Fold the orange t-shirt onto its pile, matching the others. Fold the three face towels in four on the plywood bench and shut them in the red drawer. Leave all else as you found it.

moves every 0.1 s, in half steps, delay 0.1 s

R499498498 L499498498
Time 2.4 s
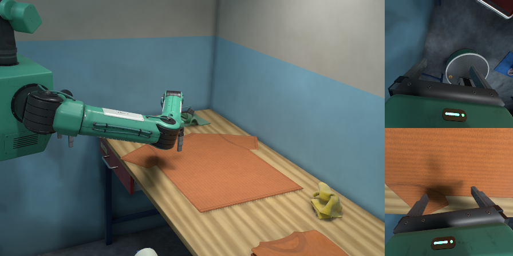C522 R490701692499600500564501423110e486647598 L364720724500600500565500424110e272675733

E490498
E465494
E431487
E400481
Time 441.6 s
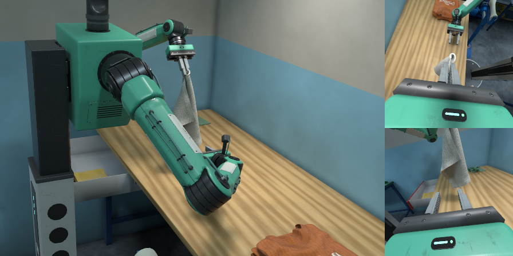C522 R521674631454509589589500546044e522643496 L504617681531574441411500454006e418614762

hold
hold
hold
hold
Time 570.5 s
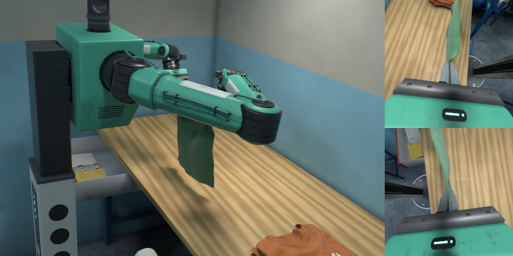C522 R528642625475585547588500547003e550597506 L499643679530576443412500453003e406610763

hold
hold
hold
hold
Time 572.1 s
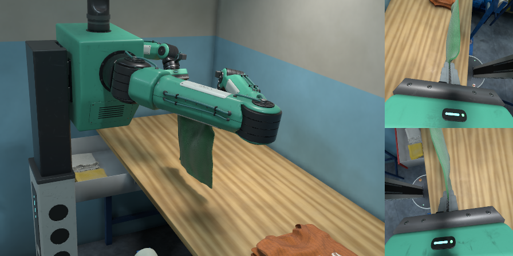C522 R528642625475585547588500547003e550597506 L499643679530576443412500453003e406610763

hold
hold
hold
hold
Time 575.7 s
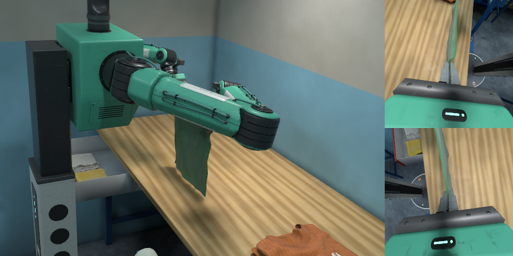C522 R527652623475585547588500547003e549600504 L497649679529578445412500453003e404611763

hold
hold
hold
hold
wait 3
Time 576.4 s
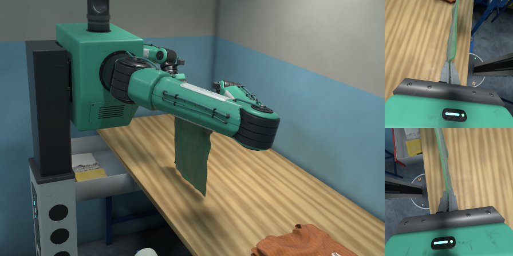C522 R527652623475585547588500547003e549600504 L497649679529578445412500453003e404611763

R502504501499498502500 L502504501502502501500
R504510502498498504500 L505512503501502503500
R506514501497500505500 L507514504498500504500
R510514503497500505500 L507514504497500505500
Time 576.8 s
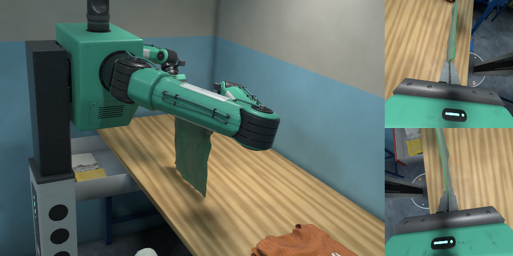C522 R527654623474585546588501547003e549601505 L497650680528579445411499453003e406611763

R514512508497500505500 L514512508496500507500
R523512512496500507500 L523512512496500507500
R526512514496500507500 L528510515496500507500
R528512515496500507500 L530512516495500509500
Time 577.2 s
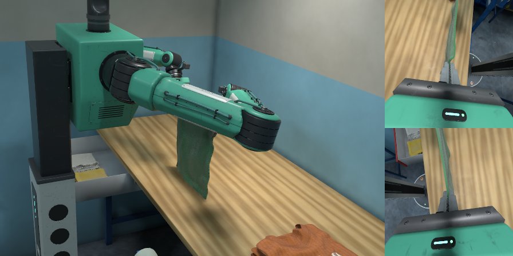C522 R531657625470585544588507547003e551602508 L501653681525578443412494453003e408613762

R527512513495500509500 L530510516495500509500
R527512513495500509500 L528512515498500508500
R531514514495500509500 L530514516498500508500
R532514517495500509500 L533516518495500509500
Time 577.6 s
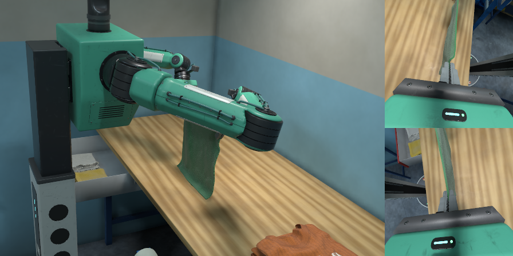C522 R537660629465584542588513546003e553604512 L508656685520578441412487453003e414615761

R533516518496500507500e513506534 L535518519495500509500
R533516518496500507500e513504534 L535518519495500509500
R534516516495500509500 L535516519496500507500
R534518516495500509500 L535516519496500507500
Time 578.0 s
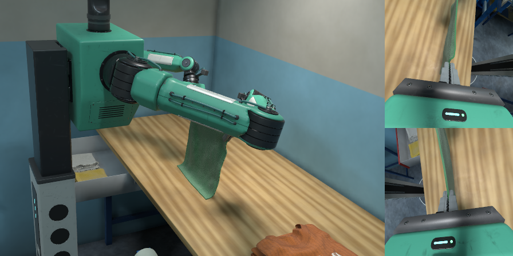C522 R545664633460583539587520546003e555606519 L515660689515577438413479454003e421618759

R533522515497500505500 L533522515496500507500
R528526515498500504500 L528528515499500506500
R525528513496500503500 L526528514500500504500e531508489
R525528513495500504500 L526528514498500504500e529508488
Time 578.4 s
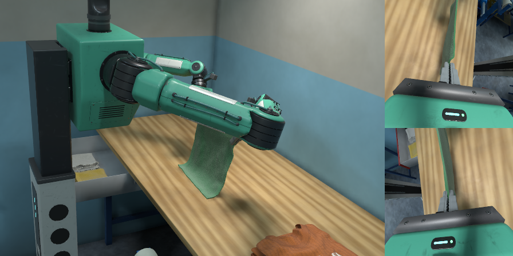C522 R552669637456582537585525546003e557609525 L523666693511576436415474455003e428621757

R526528514497500505500 L526528514498500504500
R527528513498500504500 L526530514498500504500
R527528513498500504500 L528528515498500504500
R525528513498500504500 L526528514498500504500
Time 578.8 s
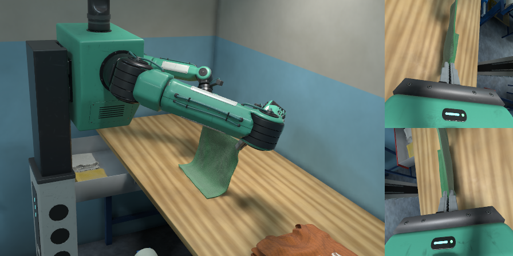C522 R558675640453581535584529545003e558612532 L529672697509575435415471456003e434623754

R523532512 L525532513
R524534511 L521536511
R522536510501500498500e502514530 L520538509503498499500
R519536510502500496500 L521538511
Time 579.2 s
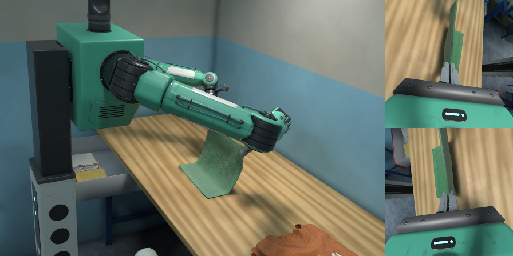C522 R564682643452581534584531545003e558617538 L535679700507575434416469456003e439627751

R521536511 L521536511501500498500
R521538511 L521536511502500496500
R521536511501500498500 L521538511e526510482
R519534508500500496500 L519536510501500498500
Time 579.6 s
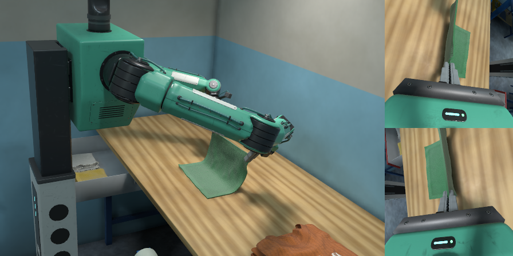C522 R569691646453581535584529545003e558620543 L540688702509575435415471455003e443630747

R511520506 L511520506
hold
hold
hold
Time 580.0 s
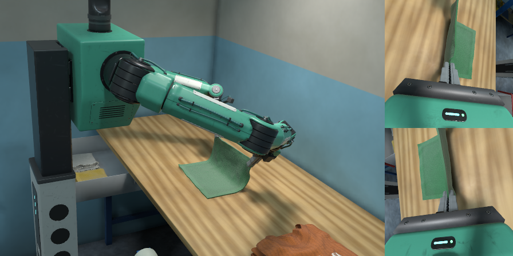C522 R572696647455582535585528545003e557622547 L543693704510576435415472455003e446632745

L498498499
hold
hold
hold
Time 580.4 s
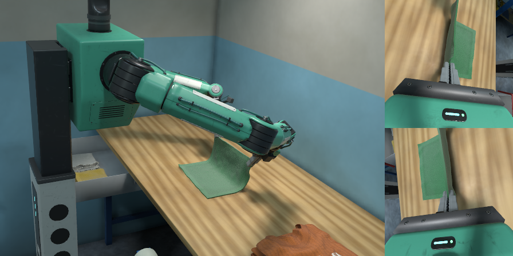C522 R572696647455582535585527545003e557622547 L543693704510576435415472455003e446632745

hold
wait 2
R489500494506500489500 L490500497507500488500
R480502491512500477500 L483500493512500477500
R474500488515500472500 L475498491515500472500
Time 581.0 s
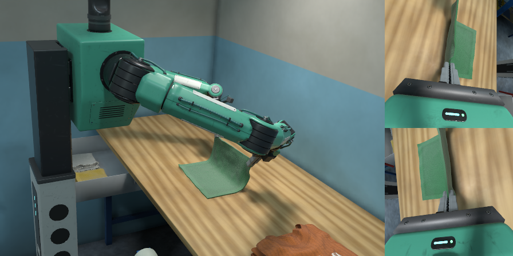C522 R571696647457583536586524546003e557622545 L542693704512577437414476455003e444632746

R472498489517500473500e494490451 L475498491515500472500
R473504487517500473500 L473506487513500471500
R472508485514500474500 L472510485513500473500
R468510483513500475500 L468512483513500475500
